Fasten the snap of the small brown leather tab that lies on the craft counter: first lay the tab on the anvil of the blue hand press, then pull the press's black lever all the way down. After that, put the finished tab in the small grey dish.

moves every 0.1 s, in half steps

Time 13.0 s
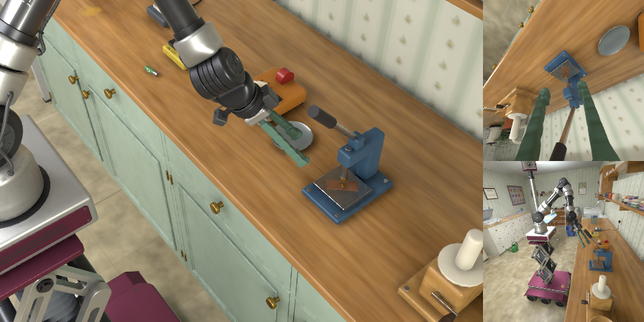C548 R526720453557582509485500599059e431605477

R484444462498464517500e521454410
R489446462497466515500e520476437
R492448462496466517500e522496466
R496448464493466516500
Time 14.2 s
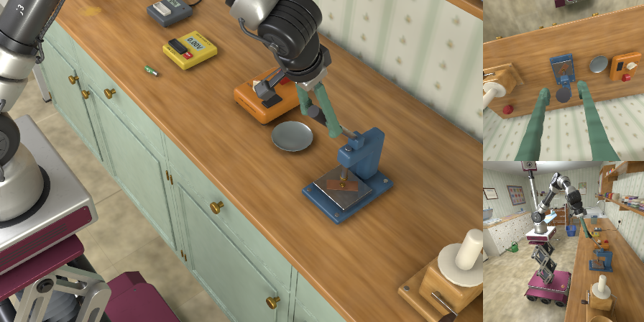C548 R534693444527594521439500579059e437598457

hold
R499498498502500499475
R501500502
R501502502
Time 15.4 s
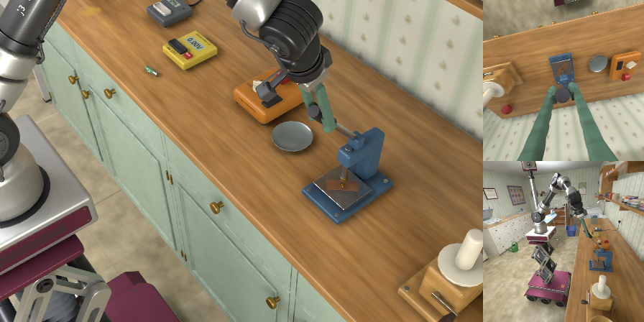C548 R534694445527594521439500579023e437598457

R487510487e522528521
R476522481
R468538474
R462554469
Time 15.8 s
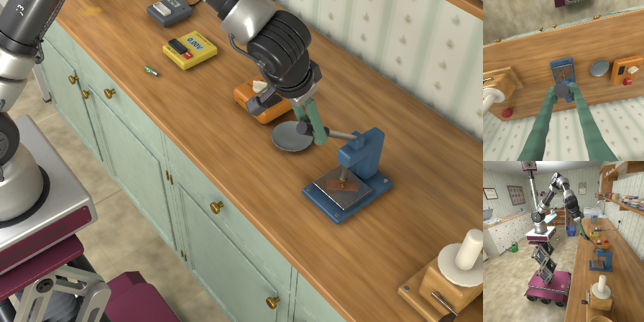C548 R530700441528594522439500579023e437597457

R462564469
R467566473
R474560478
R479552484e539542519
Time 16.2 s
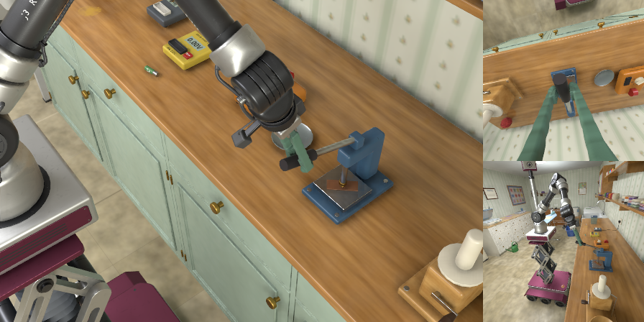C548 R524714437528593522439500579023e440599454

R483538486
R485530489
R488526489
R487530487
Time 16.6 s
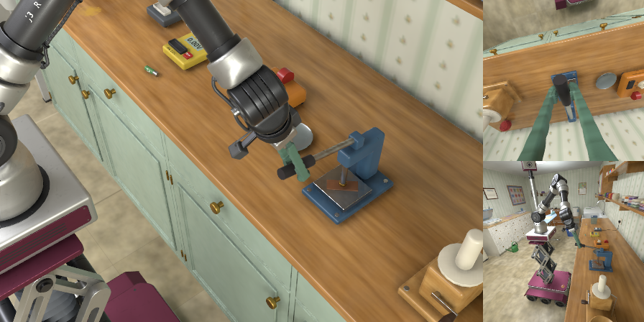C548 R523718437529593522439500579022e443601453

R490524491
R492512494
R496490495
R503464500
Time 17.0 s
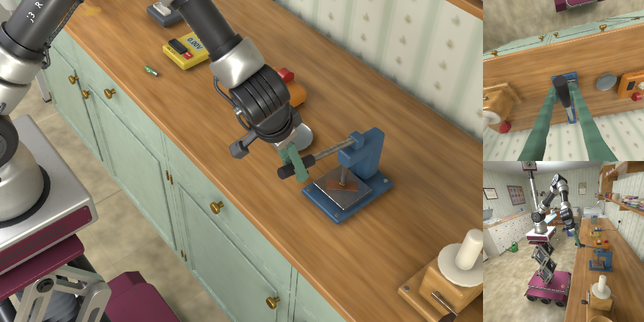C548 R523718436527594521439499579020e443601454

R512434508
R523416515e492506528
R533414524
R539422528
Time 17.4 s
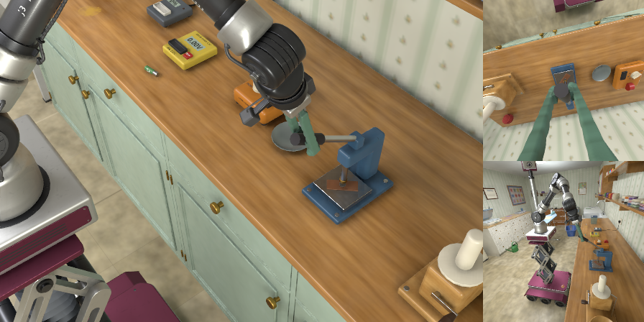C548 R528702441526594520440500580021e438598457

R537438526
R529458520502498496538
R516476510
hold
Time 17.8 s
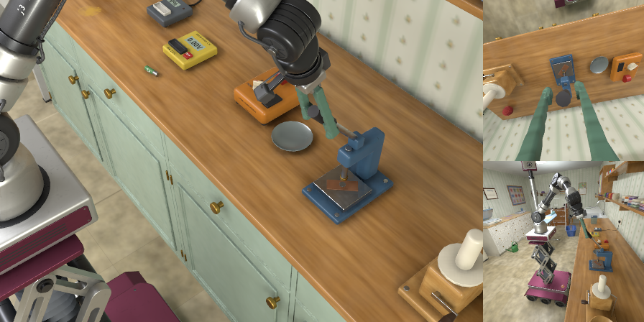C548 R534695444527594520439500579058e437598457

hold
hold
hold
hold
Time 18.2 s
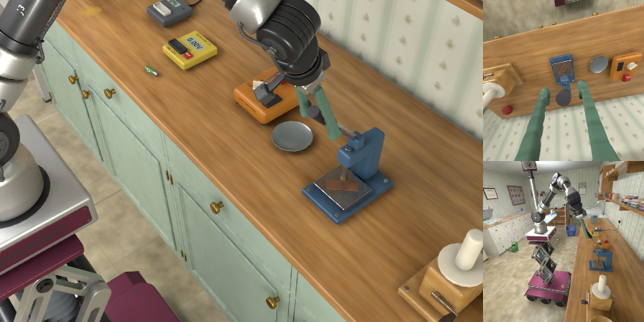C548 R534694444527594521439500579059e437598457

hold
R499496498
hold
R499496498
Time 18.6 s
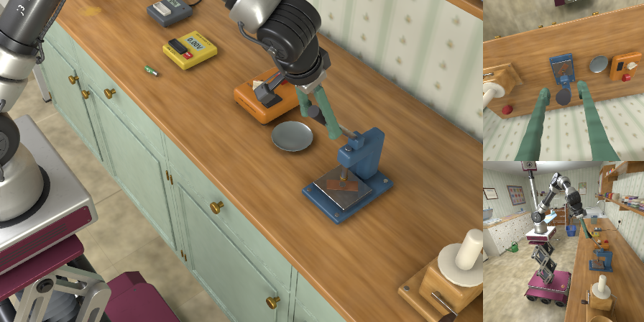C548 R534694444527594521439500579059e437598457

hold
hold
R477510485500504500500
R458526475500508500500
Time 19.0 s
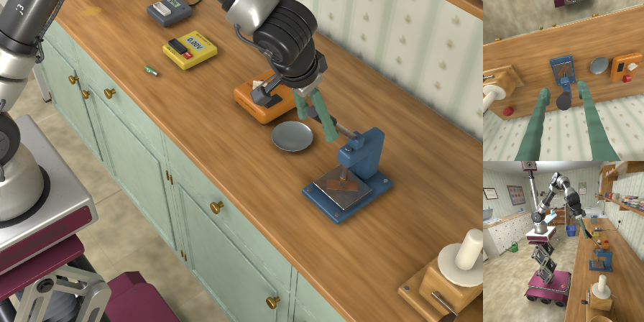C548 R532695444527594521440500580059e437597457

R452546486502518499500e503516529
R456562503502528496500e504526546
R471568521502536496500
R489562530500538497500
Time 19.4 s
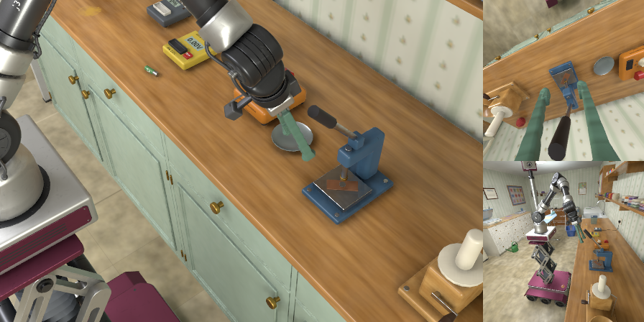C548 R524709445534593516459500591059e433597461

R500560534500538497500
R507560536499536496484
R515560537501538494500
R519562536502538496500e527588582
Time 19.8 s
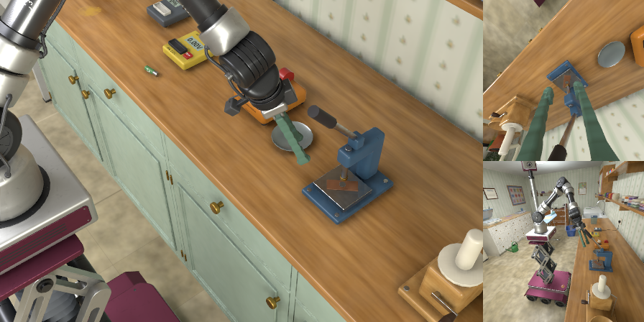C548 R527723454539592506486500599043e434604472

R525568536500536497500e530604587
R531576534499534496500e532616583
R538582523499526496500e542620564
R542584510500518497500e553620542
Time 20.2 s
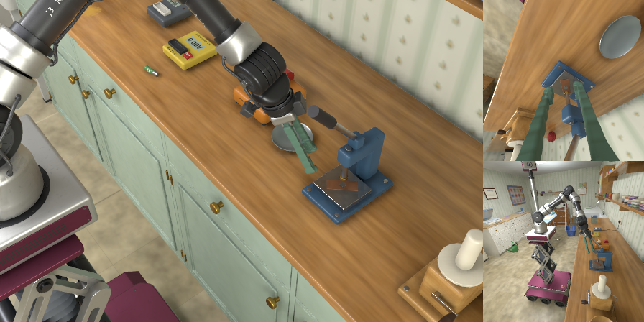C548 R534738460541591496507501600043e439622486

R547574497e558610520
R550564492500502497500
R549546490
R542528491
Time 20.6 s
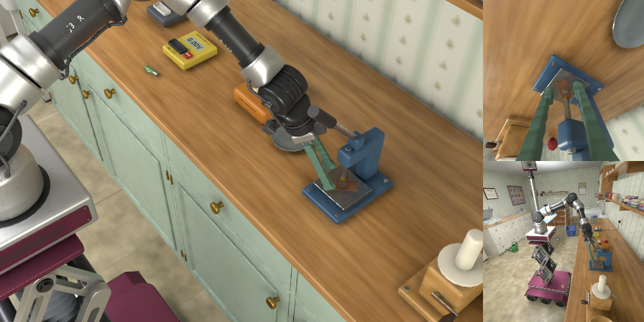C548 R546753460541591494512501599043e449637486

R523512494
R506500495
R496496495502500499500
hold
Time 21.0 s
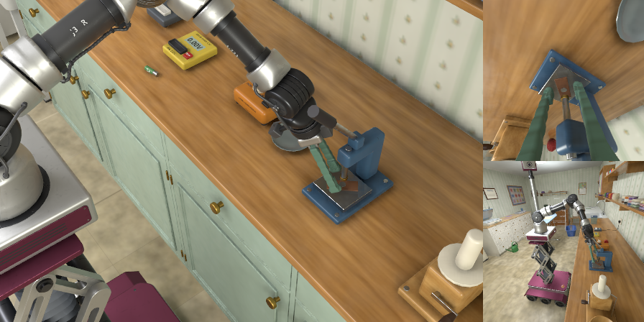C548 R548754459541591495512500599043e451640485

hold
hold
R499506496
R501514494
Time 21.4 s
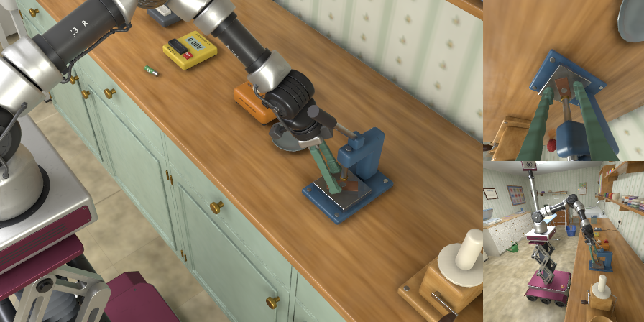C548 R548755459541591495512500599043e452640485

R498516494
R496510495
hold
R497502497
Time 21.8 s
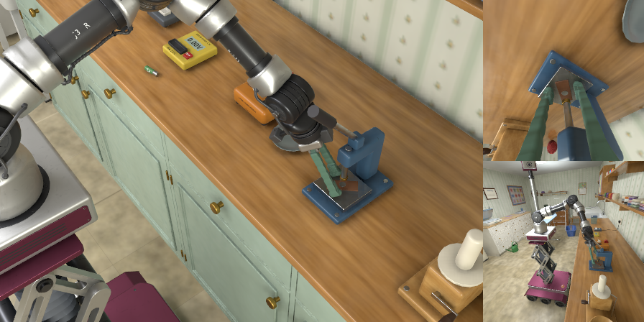C548 R548757459542591495512500599043e453642484

R497502497500500500490
R497502497500500500490
R497502497500500500490
R496502493500500500490
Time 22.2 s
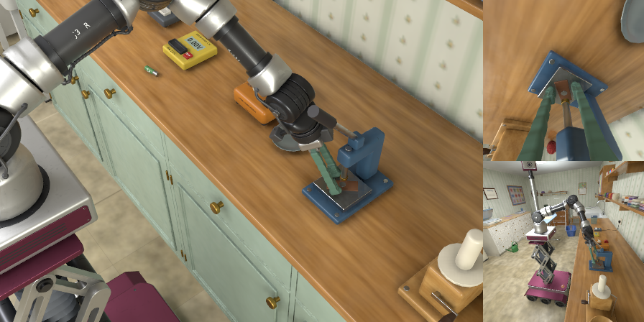C548 R548756459541591495512500599030e453642485

R496502493500500500490
R496502495500500500473
hold
hold
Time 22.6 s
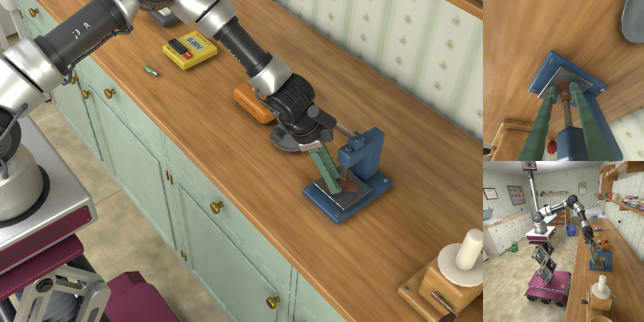C548 R548756459541591495512500599026e453642484

R493502495
R475494498
R453484500
R434478505e471490527
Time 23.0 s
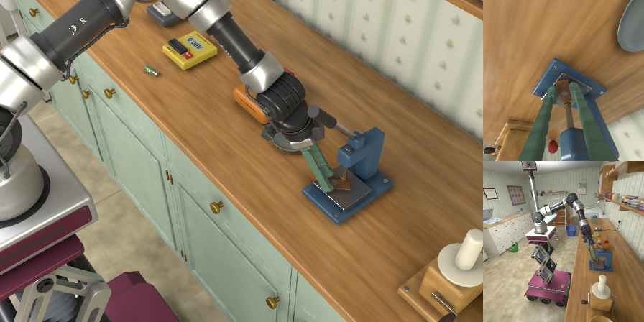C548 R542755460541591495512500599026e450638485

R422482516500496500500e463488531
R426486543500486500500e460490533
R437488571500478500500e458498537
R451490595501470502500e465510539
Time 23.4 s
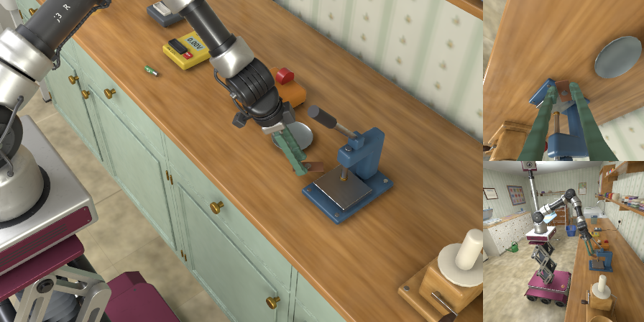C548 R530752469542591499503500600026e440629490

R468498605501464502500e477522535
R477506607503460500500e487530529
R480516598502462499500
R481526581502472499500
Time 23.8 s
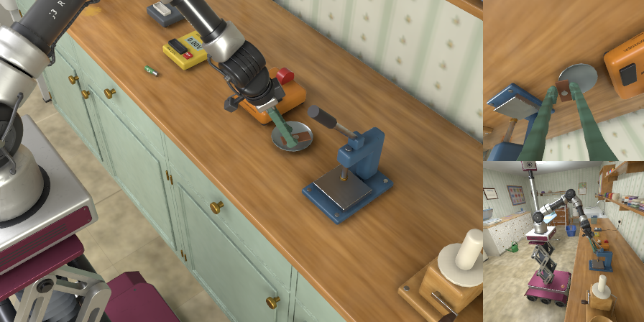C548 R524754494540591511473501596026e434629495

R485532560502484499500
R490524532
hold
hold
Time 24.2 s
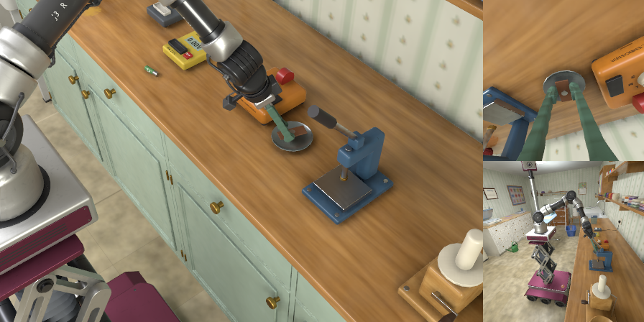C548 R523758501540591513468500595026e433632497

hold
R496514498
R496528501
R494526499500500500500
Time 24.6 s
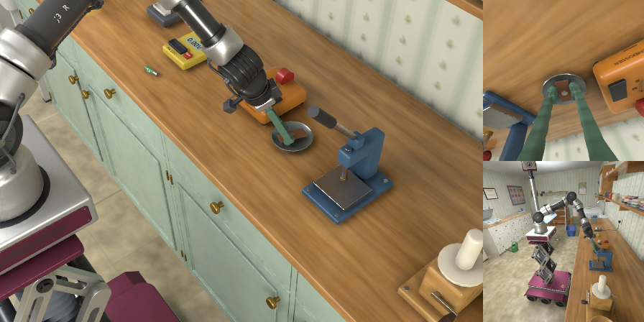C548 R523762502540591513469500595026e434635498

R495512497500500500513
R496504495
hold
hold
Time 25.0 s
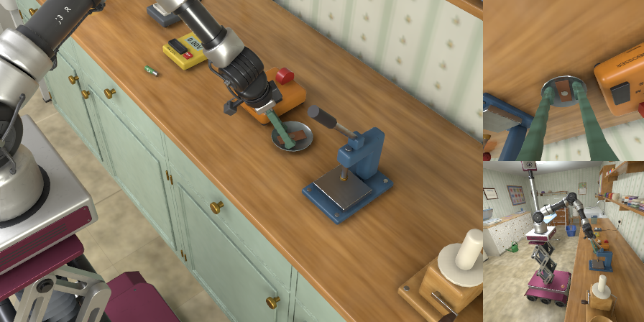C548 R523763502539591513469500595039e435636498

R493496495
R489478493
R486456493502500499528
R478436489e483480501
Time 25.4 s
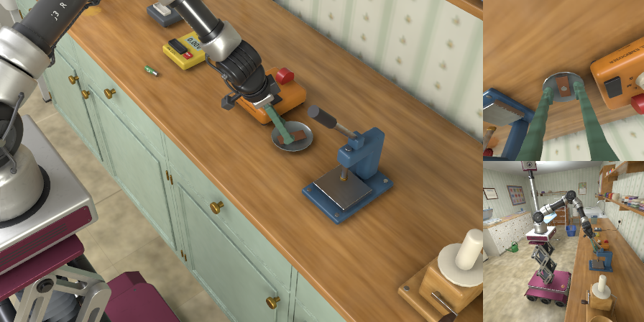C548 R522756501540591513469500595054e433632497

R471422487e474468500
R460418486e467460498
R458422483e466464497
R459438485
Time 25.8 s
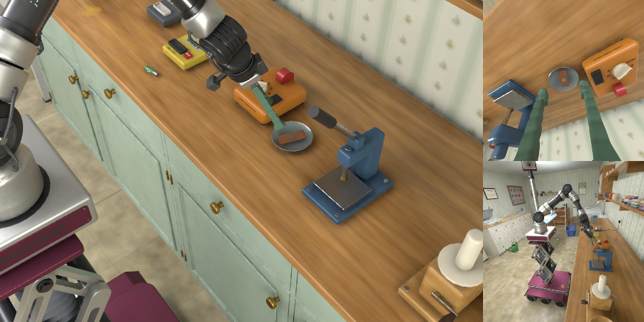C548 R515741499540591513469500595067e424617494

R469456487
R482476491
R493492495
hold
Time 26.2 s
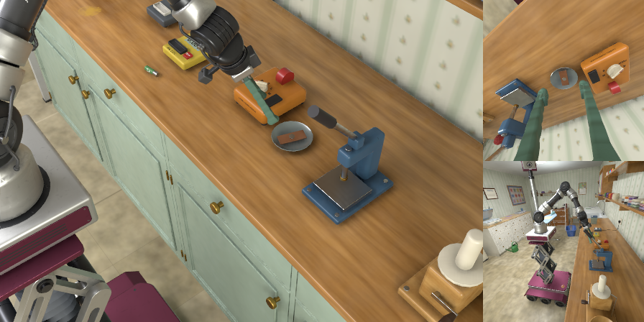C548 R511735498540591513469500595067e420611492

hold
hold
hold
hold
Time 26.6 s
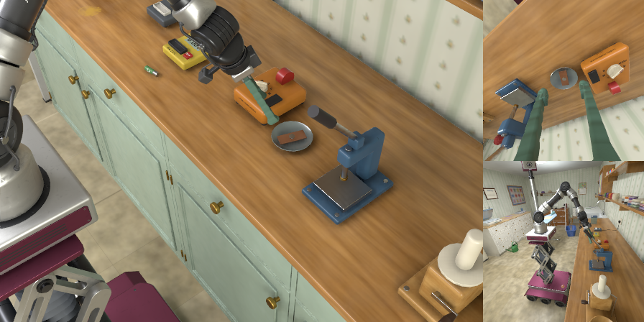C548 R511735498540591513469500595067e420612492

hold
hold
hold
hold
